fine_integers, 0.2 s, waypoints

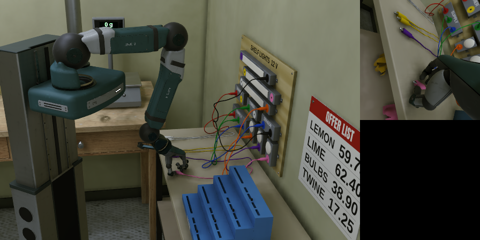R 315 271 -2, 25 -11 -96, 40 92 0, 11, tips 18 29 106, 18 66 107, 6 43 74. Base. Camera 879 -1002 854, -37 83 -41, 91 41 2
31529,27076,-180,5798,28110,-819,1078,1766,2859,10647,1769,6557,10727,624,4316,7376,0,0,0

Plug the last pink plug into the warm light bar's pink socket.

31528,27078,-179,6061,28160,-844,1079,1764,2854,10602,1770,6507,10722,624,4324,7397,2,0,0
